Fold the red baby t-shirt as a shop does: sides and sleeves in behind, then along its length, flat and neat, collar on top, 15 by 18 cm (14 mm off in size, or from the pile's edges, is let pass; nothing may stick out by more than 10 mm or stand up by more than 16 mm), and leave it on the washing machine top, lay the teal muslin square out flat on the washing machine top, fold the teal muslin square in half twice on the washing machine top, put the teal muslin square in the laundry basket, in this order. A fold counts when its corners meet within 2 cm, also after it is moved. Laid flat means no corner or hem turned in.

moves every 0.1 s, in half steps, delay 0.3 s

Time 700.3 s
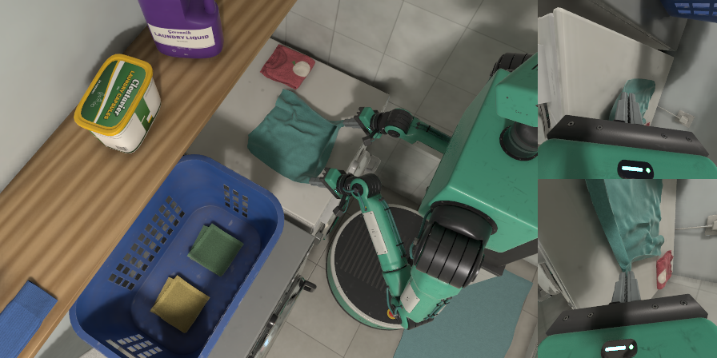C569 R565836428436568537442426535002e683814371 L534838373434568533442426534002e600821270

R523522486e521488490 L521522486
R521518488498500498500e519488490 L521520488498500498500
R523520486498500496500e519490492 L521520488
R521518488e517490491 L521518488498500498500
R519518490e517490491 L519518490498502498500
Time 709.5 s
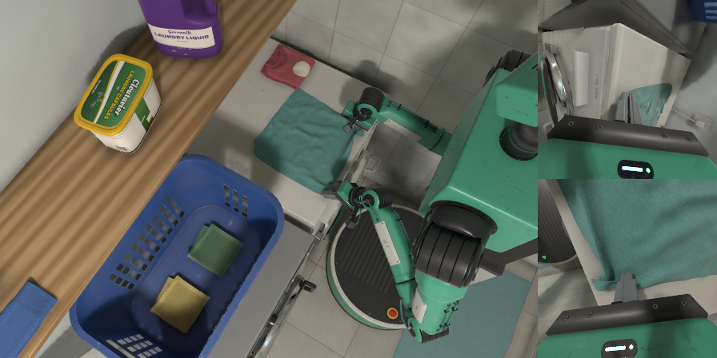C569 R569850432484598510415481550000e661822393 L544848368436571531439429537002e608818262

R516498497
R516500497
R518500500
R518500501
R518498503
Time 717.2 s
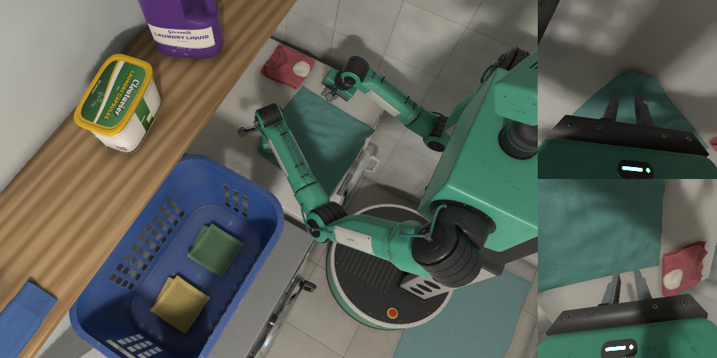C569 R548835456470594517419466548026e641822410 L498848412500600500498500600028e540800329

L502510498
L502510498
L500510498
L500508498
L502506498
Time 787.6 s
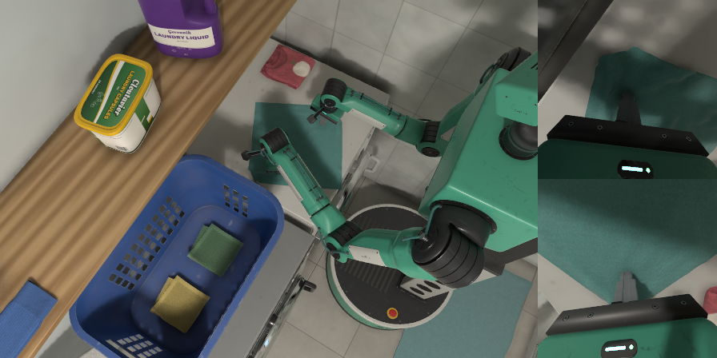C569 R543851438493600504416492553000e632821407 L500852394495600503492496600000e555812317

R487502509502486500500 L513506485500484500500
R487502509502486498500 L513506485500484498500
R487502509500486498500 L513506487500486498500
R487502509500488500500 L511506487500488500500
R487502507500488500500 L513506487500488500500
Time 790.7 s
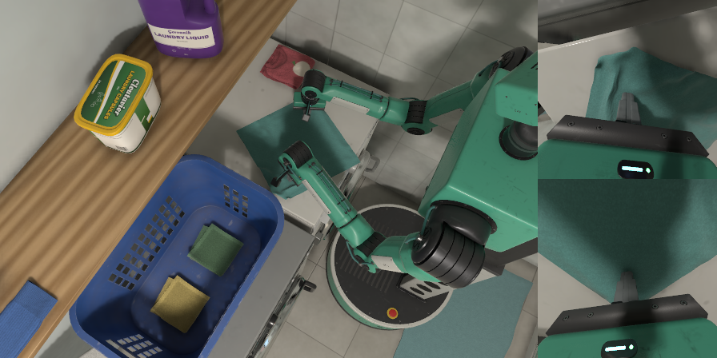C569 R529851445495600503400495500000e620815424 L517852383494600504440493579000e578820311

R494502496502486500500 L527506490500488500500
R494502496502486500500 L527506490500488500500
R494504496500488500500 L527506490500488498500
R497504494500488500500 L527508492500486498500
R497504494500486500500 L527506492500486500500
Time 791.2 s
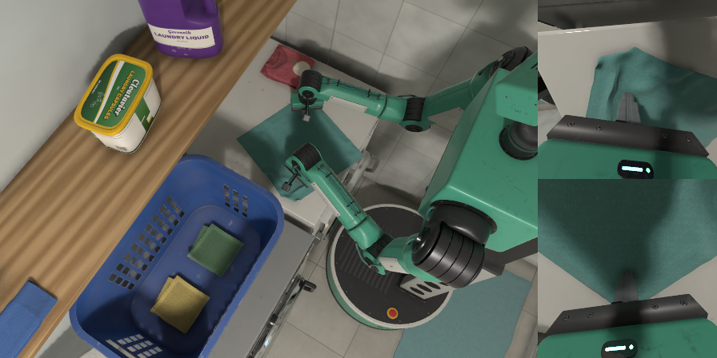C569 R527851445495600503401496486000e619814426 L524852381494600504430492571000e585821310

R497502494500488500500 L527506492500488500500
R497504492500488500500 L527506492500488500500
R497504492500488500500 L527506492500488498500
R499502492500488498500 L529506492500488498500
R501502492500490498500 L527506492500490500500
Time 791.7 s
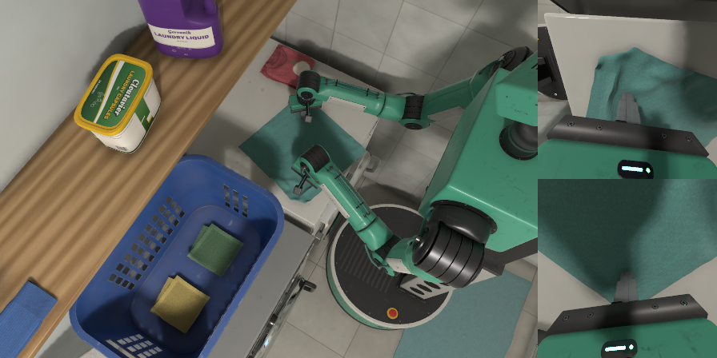C569 R526851444496600503403496477000e619813427 L529852380493600504423492563000e592821309

R501504492500490500500 L527506494500490500500
R501504492500490500500 L527506494500490498500
R503504492500490500500 L527506494500490498500
R503504492500490500500 L524506496500490500500
R503504492500490500500 L524506496500490500500
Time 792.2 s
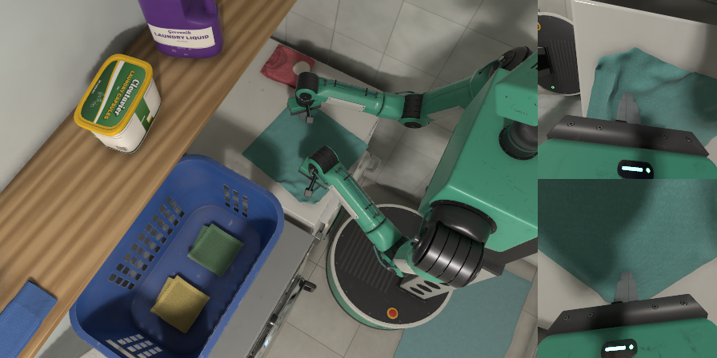C569 R525851443496600503406497467000e618812428 L536852379493600504417492555000e598821308

R503504492500492500500 L526506498502492498500
R500498498500500500500 L500498498500500500500
hold
hold
hold
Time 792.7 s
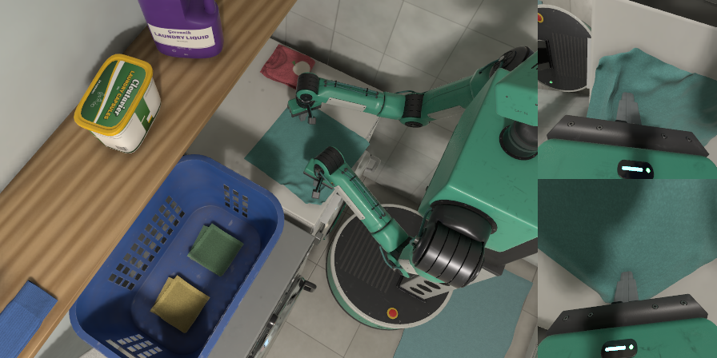C569 R525851442496600502408498462000e618812428 L538852379493600504414492551000e601821308

hold
hold
L500500500
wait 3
L500496498500506502500
L498494498500512502500
L496492496500518502500
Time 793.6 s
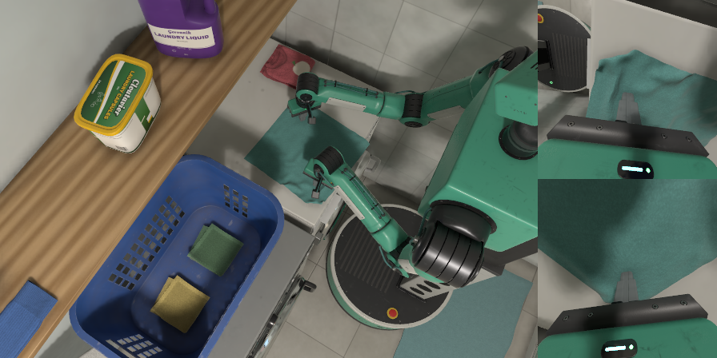C569 R525851442496600502408497462000e619812428 L538852379493600504414492551000e601821308

L496490496500522502500
L496490496500524502500
L496492496500526504500
L497494494500528504500
L497494494500528506500
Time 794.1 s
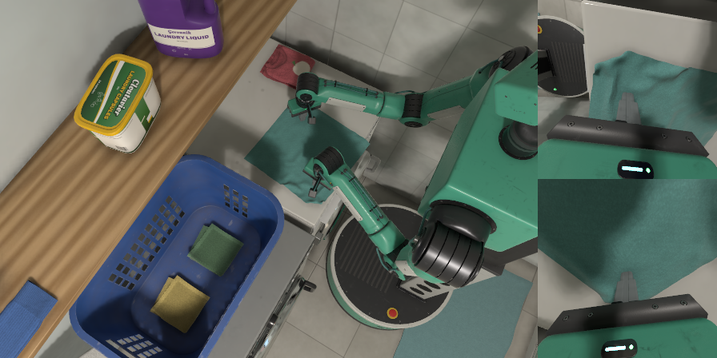C569 R525851442496600502408497462000e619812428 L537850378491600505423490563000e597822305

L495494492499528508500
L493494491501530508500
L493496491501528508500
L495498492499528508500e482502474
L497498494499528508500
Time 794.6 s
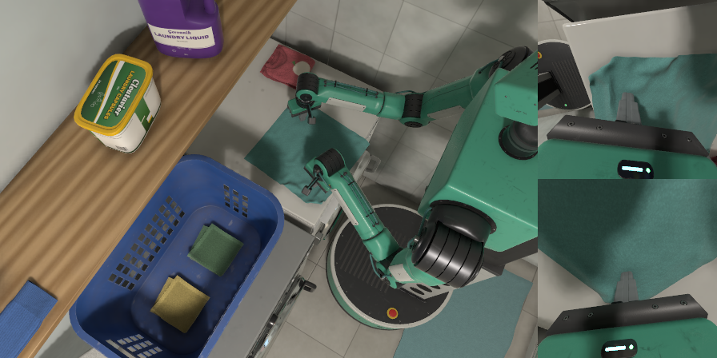C569 R525851442496600502408497462000e619812428 L536849377488599507441487580000e590823297

L499500494499526508500
L499502494499522510500
L499506494499520508500
L498508496500518506500
L500506498500516506500
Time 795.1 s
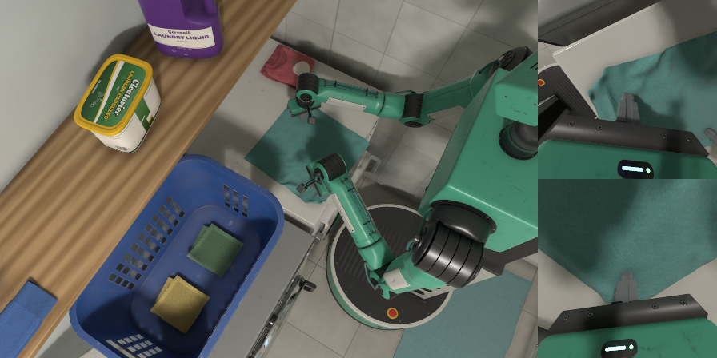C569 R525851442496600502408497462000e619813428 L534849375482598510464484592000e586823290

L502504498500510504500
hold
hold
hold
R502500500
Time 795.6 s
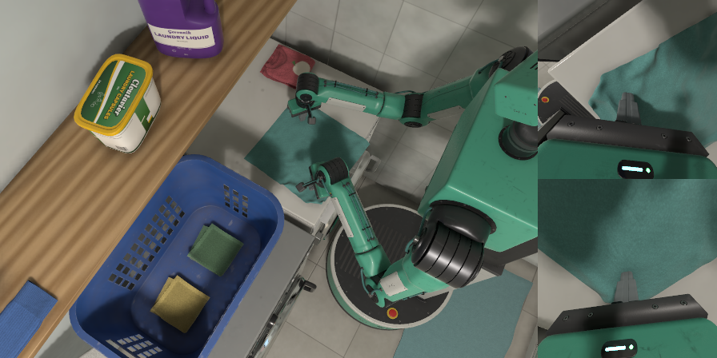C569 R525851442496600502408498462000e619813428 L534851374479597512477483596000e583823286

R502502500 L500500498
R502504500 L500502498
L500504500
L500504500
L500502500
L500502500
L500504500
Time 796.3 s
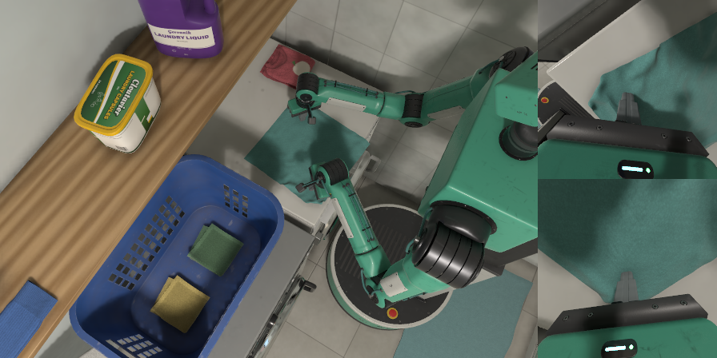C569 R525851442496600502408497462000e618812428 L534851375479597512477483596000e583823286

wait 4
L500502498
hold
hold
L502502500
R500504498 L504502498500498500500
R500504496 L508504499
R498504496 L512504497502496500500
R499504494 L516504497502496500500
R499504492 L518506498502494498500
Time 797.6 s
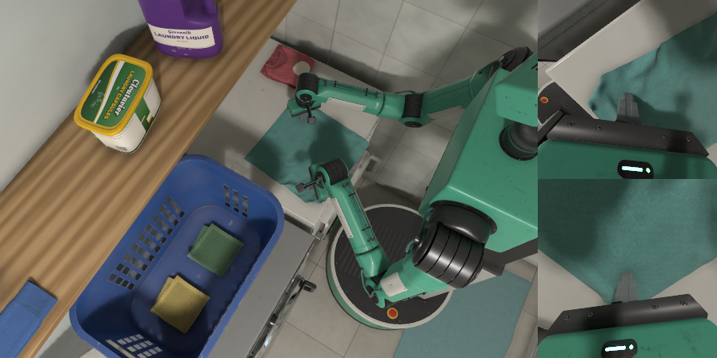C569 R525851442496600502407498462000e618812428 L534851375479597512476483596000e583823286

R499504492 L518506498500494498500
R497504492 L518506496500494498500
R497504492 L518506496500494498500
R497504492 L518508496
R497504492 L518508496500496500500
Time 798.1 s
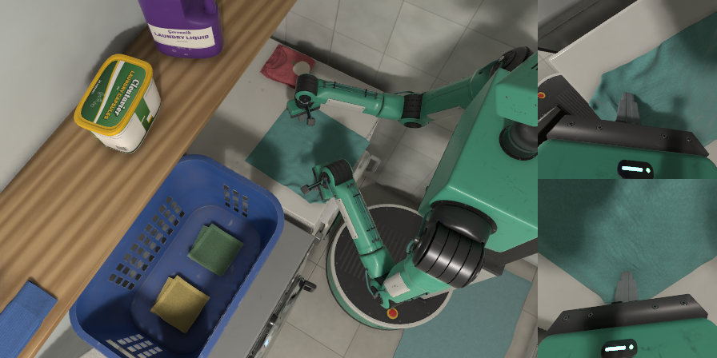C569 R524851441496600503408498462000e617812428 L538851374479597513472482594000e587823286

R499504492 L518508496502494500500
R499504492 L516508495500494498500
R499502492 L516508497500496498500
R499504494 L512506497500496498500
L508506497
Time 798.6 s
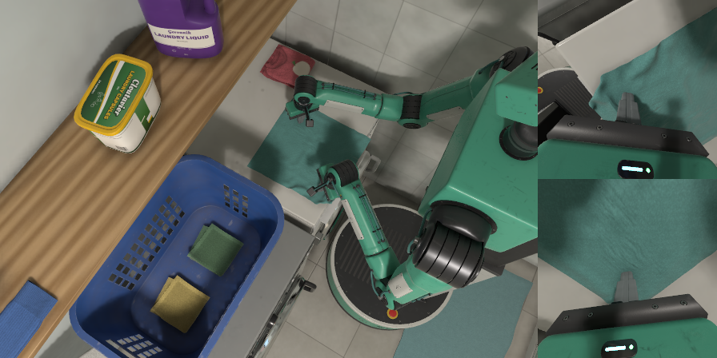C569 R523851439496600503408498462000e617812427 L542851374479597513467481593000e591823285

hold
hold
R502492496500506502500 L504496496502496504510
R504482494502512504500 L504486494505494506507
R508476495502516504500 L505480492509492509500
R513480493502516504500 L505478492513490511500
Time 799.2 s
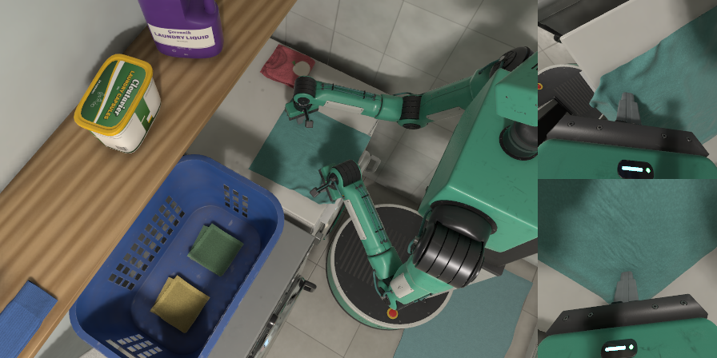C569 R523851439496600503407498462000e617812426 L543851373479597513465480592000e593823284

R517484489501518506500 L507482489515488511504
R521488486501518506500 L511484487515488511505
R528490480501520506500 L513486485517486511500
R534490477501520508500 L517486483519486514500
R540492475501522508500 L520490480521486514500
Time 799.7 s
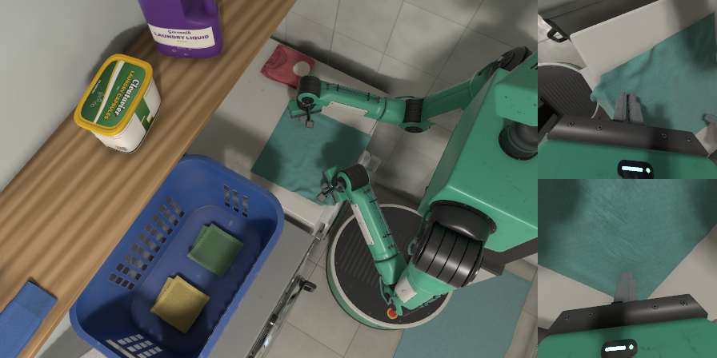C569 R526846437492600504403494477000e621815422 L545847371469593520460468586008e599822278

R544494474501522506500 L522492476521486514504
R547496472501522506500 L520494476521484516500
R547498472501522506500 L520494478521484516500
R547500472501522508500 L522496478521486514500
R545500472501520508500e553510468 L522498478519488512504
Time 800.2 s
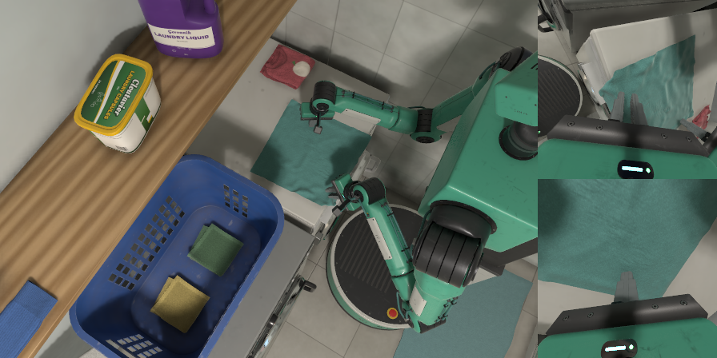C569 R536844431487599507401487496000e632820414 L549844367455584531454449573012e611818265

R547500470501518508500 L522500476517488511500
R547500470499518508500 L522502476517488511500
R549502470499518508500 L520502476517488511500
R547502472501518508500 L520502478515488511503
R544504474501518508500 L518502479515490511500
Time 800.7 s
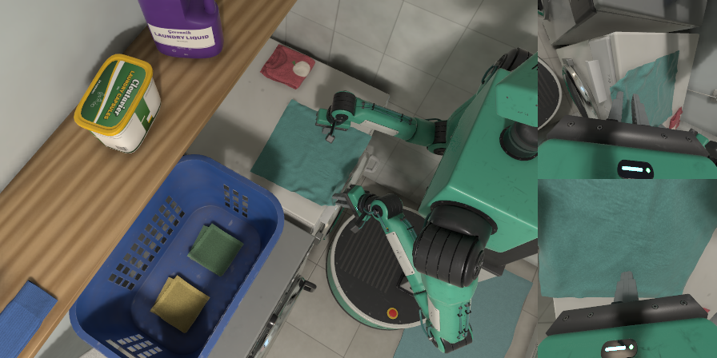C569 R548844424481598511403480514000e646823404 L554844361442572538453432556016e624810253

R542504475499516508500 L513504483515490511500
R538504477500514506500 L507504487515490509500
R534504479500514506500e544496474 L505506490515490509504
R530508482500512506500 L503514492513490509500
R525514484500510504500 L502522496513488509500
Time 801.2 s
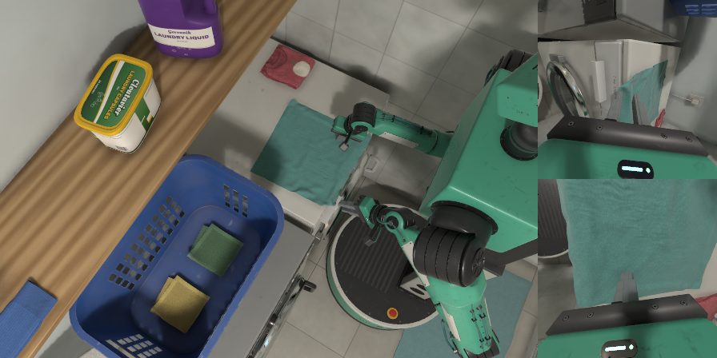C569 R560845417476596514409473531000e660822394 L558845355430559541455420539019e635803249

R521516486500508502500 L502526498513490509500
R517516489500506502500 L500526498511492507500
R511510493 L500516498
L500506498
hold
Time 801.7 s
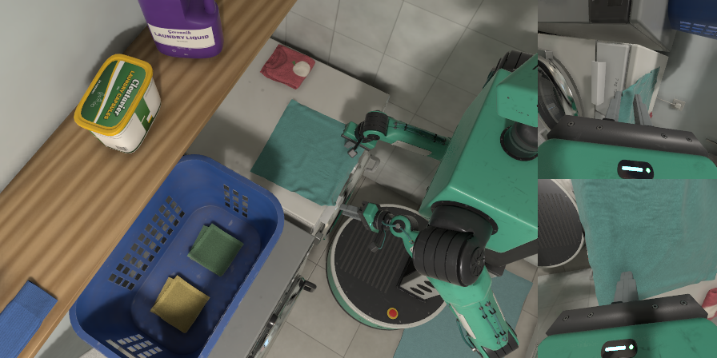C569 R566848413474595516413470538000e669821388 L559850354423549541459413526023e643800252

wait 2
L500498500
L498498500
hold
L498500500
hold
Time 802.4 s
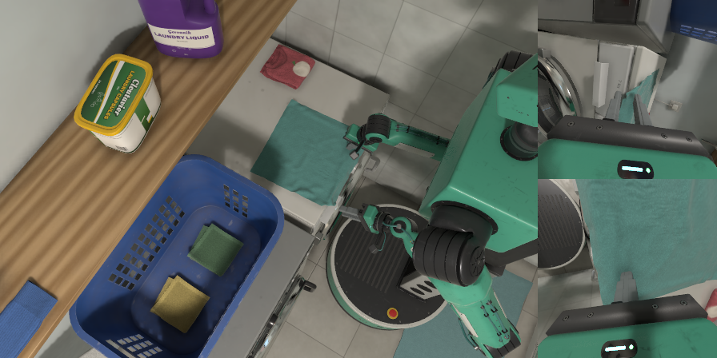C569 R567849413474595516413470539000e670821388 L558851354422547541459412524023e643800253

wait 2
R500500500
R500502500
R500502500
R500502500
R500504502
hold
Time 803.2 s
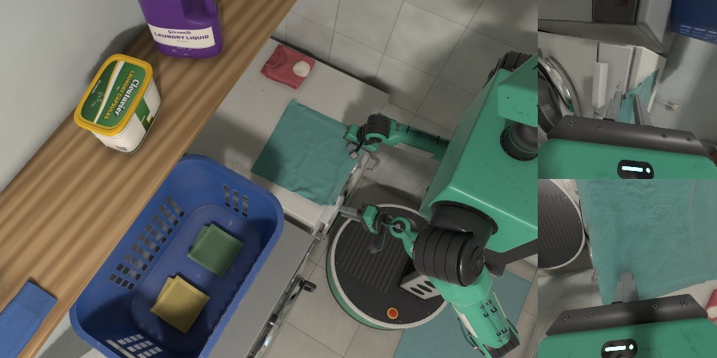C569 R567850413474595516413470539000e670821388 L558851354422547541459412524023e643800253

R500504500
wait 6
L500500502
L498504504500500502503
L495506508
L495506508
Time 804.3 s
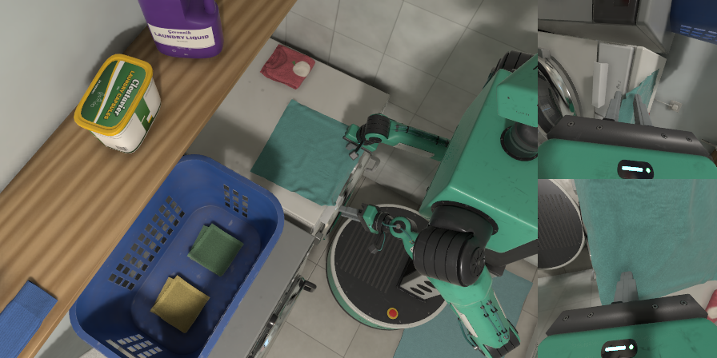C569 R566850413474595516413469539000e670821388 L558851354422547541459412524023e643800253

L495506508
L495506508
L493506507
L491504507500500500503
L489502507
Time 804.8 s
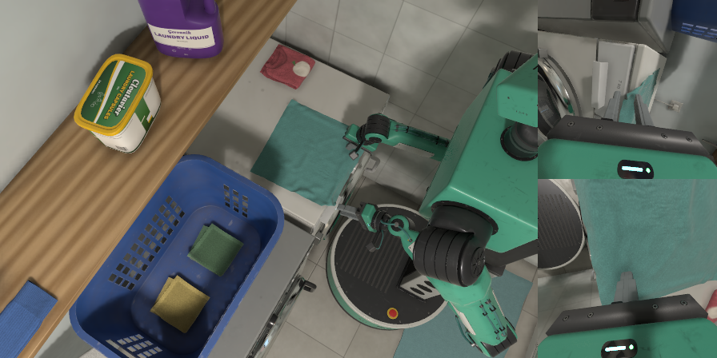C569 R566850413474595516413469539000e670821388 L557853356421547541460412524026e642802255

L489502507
L489502507
L489500509
L487500509
L487500507
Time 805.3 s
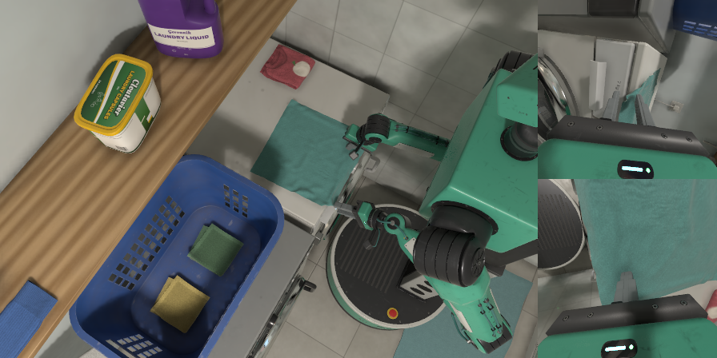C569 R566850413474595516413469539000e670821388 L554854358421547541460412524029e640804257

L487500507
L489498507502500500497
L492498505
L494496503500500500493
L496492502
